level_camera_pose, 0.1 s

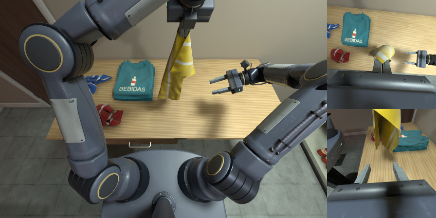R 253 536 435, -89 45 0, 0 0 100, 59. L 64 252 429, 0 90 43, 100 0 0, 2. Base. Head 0 60. Camera 1591, 0 87 49, 100 0 0
R563634359411545500500500600059 L516563357500590543600500500002 B500500500 E500500

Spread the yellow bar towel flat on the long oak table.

L516563357500590543600500500000
